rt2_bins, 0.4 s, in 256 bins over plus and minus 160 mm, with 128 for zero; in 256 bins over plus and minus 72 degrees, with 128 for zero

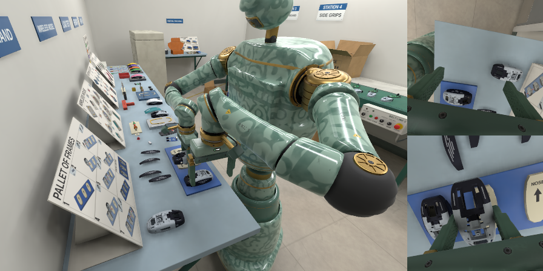R 346 -76 75, 3 0 -100, -1 -100 0, 57. L 366 203 200, 0 0 -100, 100 -5 0, 103. Base. Camera 564 584 583, -35 -79 -51, -92 40 2

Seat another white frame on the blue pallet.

0 114 115 105 128 128 129 133 128 128 128 128 128 128 17 128 128 128
